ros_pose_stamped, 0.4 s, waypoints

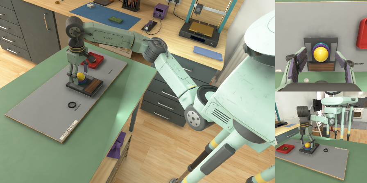R 776 220 71, 0 0 -100, 35 -94 0, 85. Base. Camera 175 560 659, 41 -58 -70, -72 -68 15
pose: {position: {x: 0.7762, y: 0.2199, z: 0.0708}, orientation: {x: -0.984, y: -0.177, z: 0.001, w: 0.001}}
gripper: {position: 0.0854}
base: {forward: 0.0000, left: 0.0000, turn_left: 0.000}

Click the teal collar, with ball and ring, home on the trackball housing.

pose: {position: {x: 0.7666, y: 0.2163, z: 0.1486}, orientation: {x: -0.985, y: -0.173, z: 0.003, w: 0.001}}
gripper: {position: 0.1200}
base: {forward: 0.0007, left: -0.0005, turn_left: 0.000}
